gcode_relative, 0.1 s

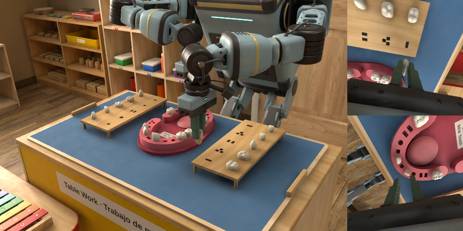R 381 -35 110, 0 1 -100, 98 -18 -1, 24. L 642 170 122, 0 0 -100, 100 -4 0, 13. Base. Camera 1342 658 586, -70 -57 -43, -62 79 -5

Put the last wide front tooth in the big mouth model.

T1 G91 G1 X1.4 Y-26.8 Z0.5 A0.1 B-0.1 C1.2 S29.8
T2 G91 G1 X0.2 Y-20.5 Z2.1 A0.1 B-0.2 C-1.6 S7.8
